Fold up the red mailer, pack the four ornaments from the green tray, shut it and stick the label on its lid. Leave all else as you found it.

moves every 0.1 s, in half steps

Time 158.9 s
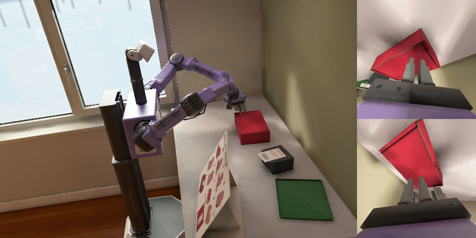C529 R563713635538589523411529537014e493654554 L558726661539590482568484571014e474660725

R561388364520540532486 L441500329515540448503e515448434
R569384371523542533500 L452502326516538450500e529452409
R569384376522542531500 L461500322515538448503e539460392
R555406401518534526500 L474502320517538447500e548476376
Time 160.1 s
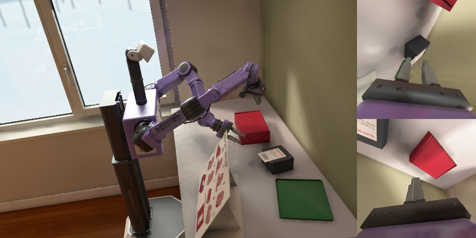C529 R577688607524593529424500565000e493655549 L552727580582544462553417518029e490660671

L508498404
hold
hold
hold
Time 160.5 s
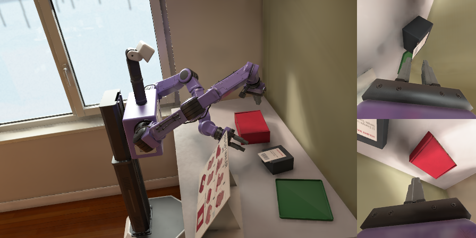C529 R577688607524593529424500565000e493655549 L553727568583535456543410511029e490664662

hold
hold
hold
hold
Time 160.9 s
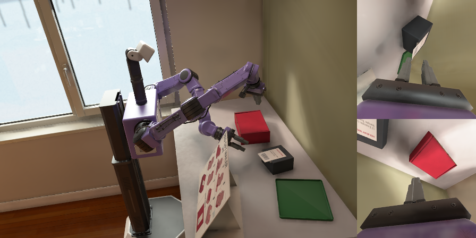C529 R577688607524593529424500565000e493655549 L553727568583534456543410511029e490664662

R498498501 L504500502
hold
hold
hold
hold
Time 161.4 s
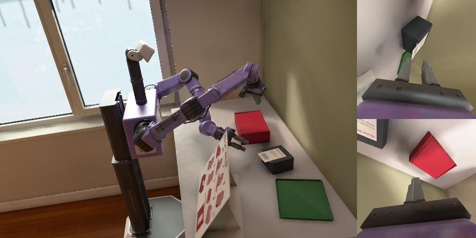C529 R577688607524593529424500565000e493655549 L554727568583534456543410511029e490665662

L513522491502502489500e514538492
L526542482506502477500e523574484
L539552472508502473500e524592471
L549548468506502474497e514586464
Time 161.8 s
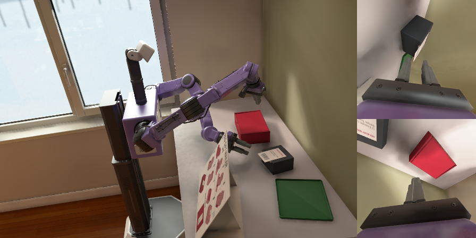C529 R577688607524593528424500565000e493655549 L557732566586527457534406508029e492672660

L551532469503502480500e508574465
L553520470502500486497e504570475
L554510472
L553504475
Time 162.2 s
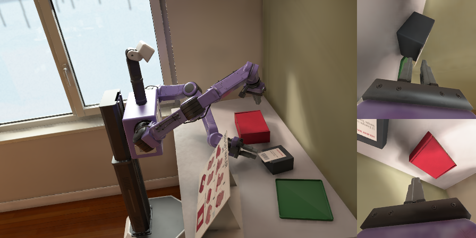C529 R577688607524593528424500565000e493655549 L565736561588522457527404507023e493683655

L541502481
L524498488
hold
hold
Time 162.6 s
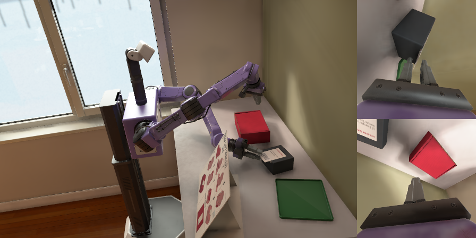C529 R577688607524593529424500565000e493655549 L569736559588521457527404507023e492686652

hold
L500500500500500500476
hold
L500500500
hold
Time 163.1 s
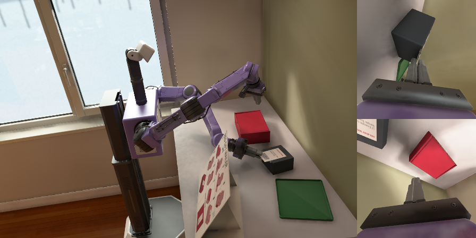C529 R577688607524593529424500565000e493655549 L570735559588520457526404507001e492686652

hold
hold
hold
hold
hold
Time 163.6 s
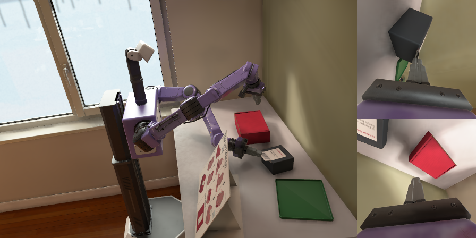C529 R576688607524593528424500565000e493655549 L570734559588519457525403507000e492686652

L494508499
L488506496
L479494495
L472476495
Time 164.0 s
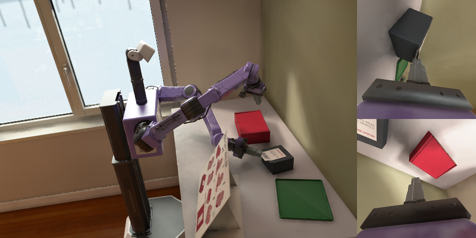C529 R577688607524593529424500565000e493655549 L570734559588520457525404507000e492686652

L465438502500502507500
L462398519500502507500e502418548
L477384555500504507500
L488398587501506504500
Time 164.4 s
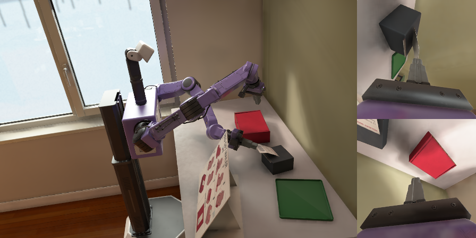C529 R576688607524593529424500565000e493655549 L564721562587523456529404506000e493676657

L495432618501510502500
L496460640503512500500
L497482653503514498500
L498494658503514498500
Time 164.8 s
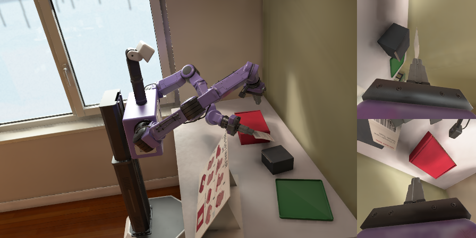C529 R577688607524593529424500565000e493655549 L564715582584523451529404503000e493665677

L502500660505514497500
L501504658505516497500e476512671
L501504658505516497500e472576698
L499502659503516498500e459624710
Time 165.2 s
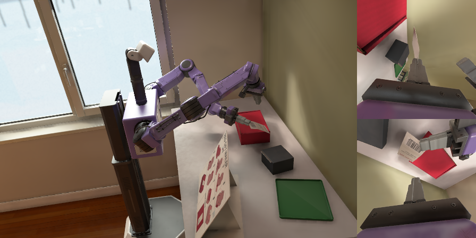C529 R577688607524593529424500565000e493655549 L564715605580524445528404499000e490665702

L502502663505514497500e439640699
L505500667504514495500e416620673
L504502666505514494500e401582645
L501500655504514495500e403552612
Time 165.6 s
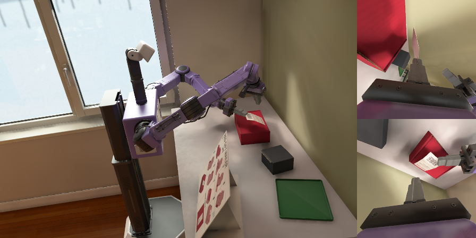C529 R577688607524593529424500565000e493655549 L564715630576524440526404495000e481683730

L500500615504512495500e425530574
L499500569
hold
L501500509500500500500
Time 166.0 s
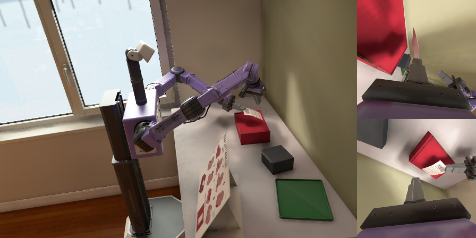C529 R577688607524593528424500565000e493655549 L564715641574523437524403493000e471687739

hold
hold
L500530500
R501506504 L500558497
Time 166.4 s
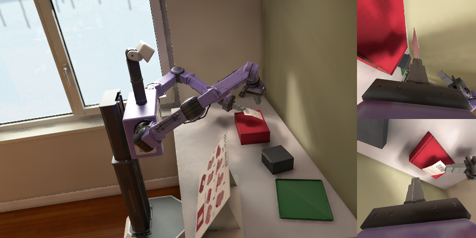C529 R577688607524593529424500565000e493655549 L564716641574523437524403493000e471687739

R508536526 L498580497
R515570553 L493580497
R521598576 L488570501
R525612588 L488558504500498500500
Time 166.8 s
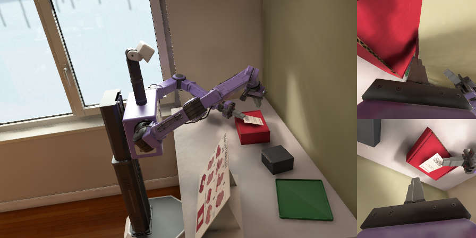C529 R579697614524593528424500565000e495658553 L563728641574523437524403493000e471700740

R526616589 L490538502
R526618589 L493522500
R523618589 L497508500
R522620587
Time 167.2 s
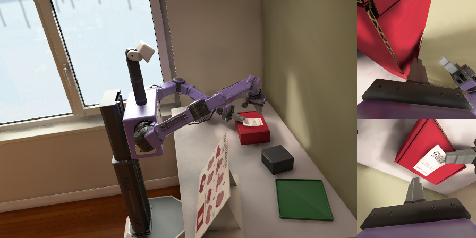C529 R583715627523593528424500565000e499666564 L562732641575523438524403493000e469707740

R516618582
R509614572
R504600551
R502580530
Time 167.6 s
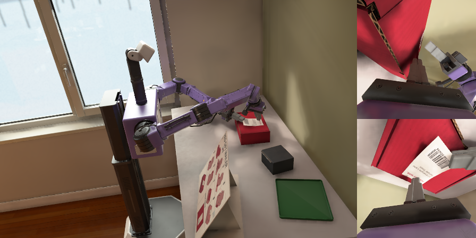C529 R584732638524593528424500565000e501677575 L562732641575523438525403493000e469707740

R501552512 L499494498e497508500
Re505514497 L500488497500500500515
hold
L499490498e497508500
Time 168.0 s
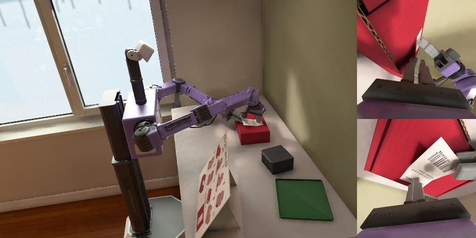C529 R584735639525593529424500565000e502679575 L562730641575523438524403493015e469707740

L487496499e489514505
L477496502e480520509
L457494501e468520517
R501510502 L445488509e457518523
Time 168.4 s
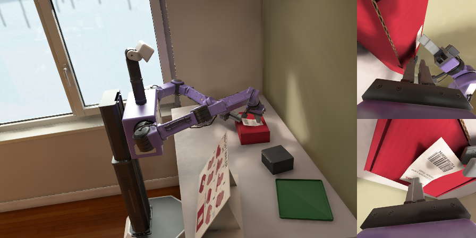C529 R584735639525593529424500565000e502679575 L558729641575523438525403493015e467710741

R501490502 L445472543500500510500e441476541
R497466502 L455454585501500522504e424428556
R477454502 L469444619501498526500
R450448501500502500530 L477442631501498529506
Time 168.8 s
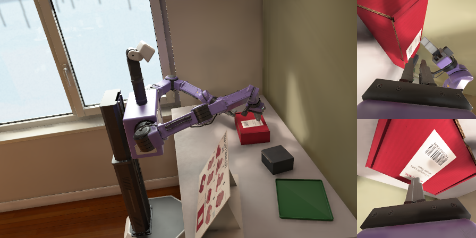C529 R583731639524593528424500565000e502678575 L552724653573531439533406492025e457703748

R426464498 L485444635498498526500
R416490498 L494448638498498521500
R423514498 L499450645497498520505
R446534499 L501452651498500518500
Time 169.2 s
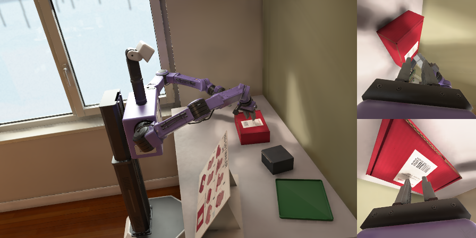C529 R571729639525593528424500565030e499666566 L550717674570539440544411493030e444694753

R468542500 L500454639499500516500
R487544499 L497466597498502511500
R496540498e508518494 L498480553
R499528498
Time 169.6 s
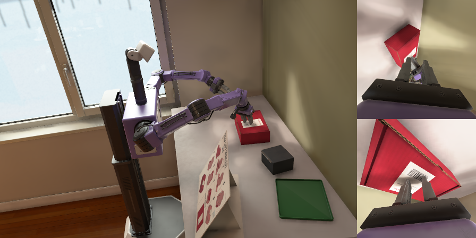C529 R569735639524593528424500565030e499666564 L550712688567543439550413494030e436693754

hold
hold
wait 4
L503502498
hold
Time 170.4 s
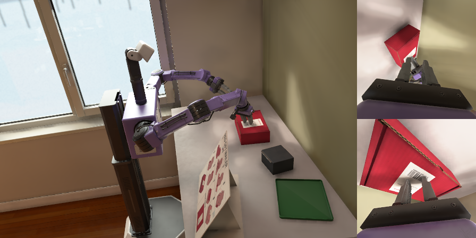C529 R569735639525593528424501565030e500666563 L550712689567543439550413494030e436693754

hold
hold
R500498500
R500482500
R500454500
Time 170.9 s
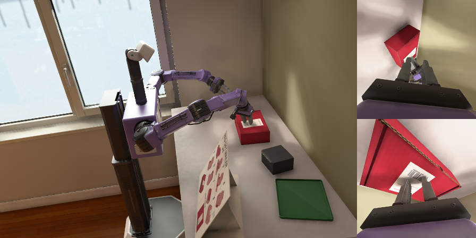C529 R569735639524593528424500565030e500666563 L550712689567543439550414494030e436693754

R501424494500500500508
R501410467
R505408438500500500507
R508412411
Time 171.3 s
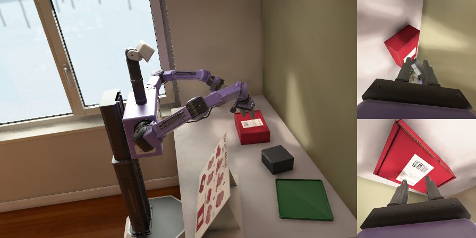C529 R569722634525593528424501565045e497661561 L550712689567543439550413494030e436693754

R511416397501500502507e479472422
R510416393
R510416393500500500508
R509416394
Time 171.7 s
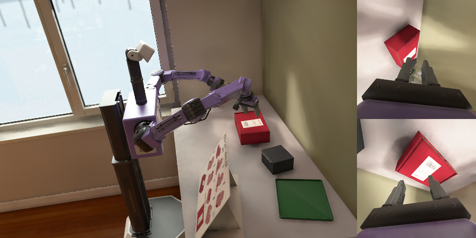C529 R571709618525593528424500565060e494657549 L550712689567543439550413494030e436693754

R509420398
R505440423
R504466453
hold
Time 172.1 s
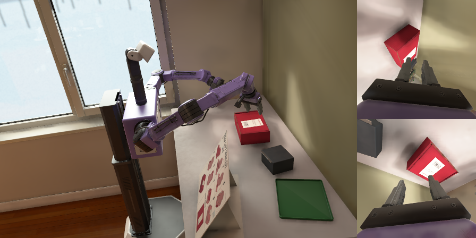C529 R572700607525593529424500565060e491654542 L550712688567543439550413494030e436693754

hold
hold
hold
hold
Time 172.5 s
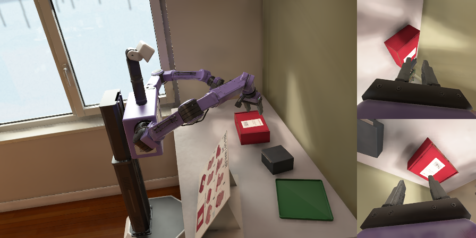C529 R572700607525593528424500565060e491654542 L550712689567543439550413494030e436693754

hold
hold
hold
hold
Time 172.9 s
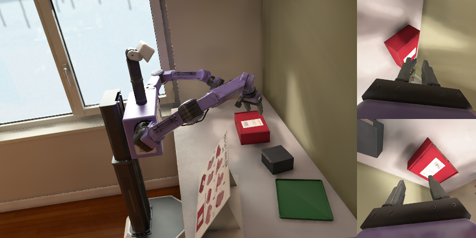C529 R572700607525593528424500565060e491654542 L550712689567543439550413494030e436693754

hold
hold
hold
hold
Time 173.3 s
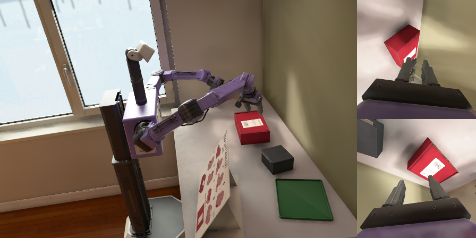C529 R572700607525593528424500565060e491654542 L550712689567543439550413494030e436693754

done
